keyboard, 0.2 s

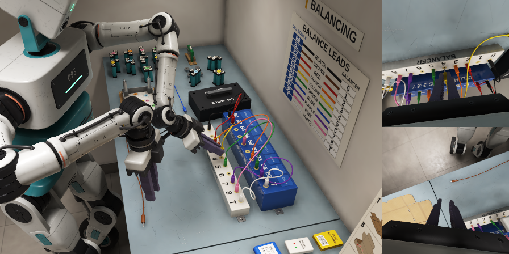R -100 790 705, 9 100 -2, 25 0 97, 24. L 98 906 998, 70 69 19, -24 -3 97, 10. Base. Camera 982, 0 63 78, 100 0 0

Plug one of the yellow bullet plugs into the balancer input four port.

L> f7 x10
